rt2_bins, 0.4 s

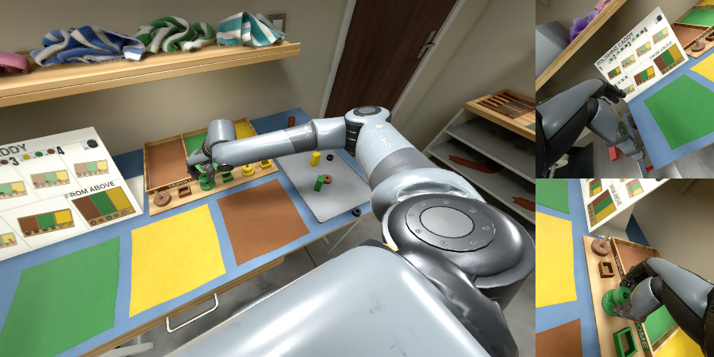R 581 -4 889, -1 1 -100, 69 73 0, 34, tips 17 24 123, 26 73 125, 6 75 125, -13 42 57. L 321 567 1106, 1 0 -100, -100 1 -1, 96, tips 17 13 122, 29 -106 123, 6 -107 125, -18 -107 121. Base. Head -26 52. Camera 118 -33 1391, 56 -27 -78, -44 -90 0

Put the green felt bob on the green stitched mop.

0 128 128 120 128 128 128 204 128 128 128 128 128 128 128 128 128 128 128 128 128 128 128 128 128 128 0 128 128 128 128 128 128 128 128 128 128 128 128 128 128 128 128 128
